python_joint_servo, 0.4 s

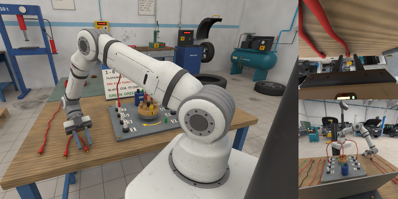R joints -4 65 79 16 87 12, 519 93 23, -76 23 -61, -29 -96 0, 32. Torso joints 527. Base. Camera -31 344 475, 56 -72 -40, -79 -61 0
arm.servo_j([-0.067, 1.127, 1.375, 0.284, 1.519, 0.215])
arm.gripper.move(0.032)
torso.move(0.527)
base.move(0.000, 0.000, 0.000)

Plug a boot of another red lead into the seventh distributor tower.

arm.servo_j([-0.071, 1.132, 1.396, 0.290, 1.492, 0.211])
base.move(0.000, 0.000, -0.001)
